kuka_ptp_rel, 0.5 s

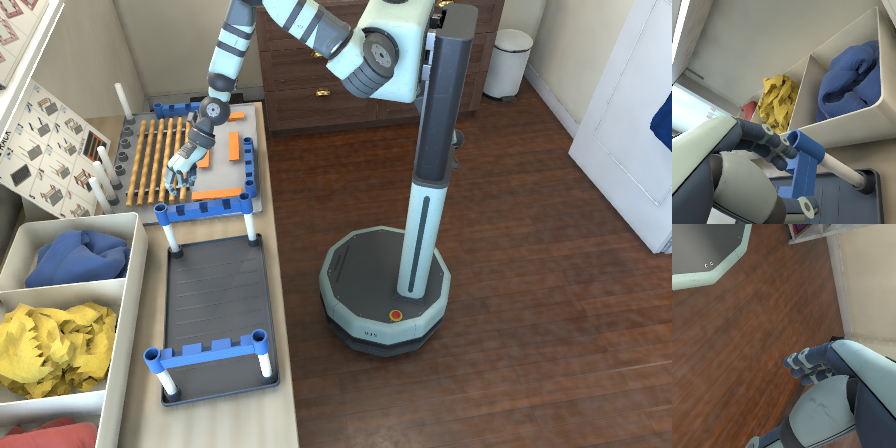R joints -10 3 3 28 35 63 5, -97 -347 557, -15 -52 -84, 96 12 -25, 81, tips 13 -10 103, 18 89 104, 3 90 105, -11 90 102. L joints 131 2 -18 116 26 12 55, 462 457 1022, 8 17 -98, -39 -90 -19, 36, tips 12 -15 104, 20 -64 106, 5 -63 106, -8 -34 55. Torso joints 825. Base. Camera -133 1213 1854, 18 -65 -74, -96 -26 0

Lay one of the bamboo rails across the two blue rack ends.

R: PTP_REL {A1 -0.06, A2 0.01, A3 0.01, A4 -0.09, A5 -0.05, A6 -0.01, A7 -0.04}
L: PTP_REL {A1 -9.01, A2 -10.73, A3 9.45, A4 -5.96, A5 4.87, A6 3.46, A7 4.19}
L: GRIP(35.9)
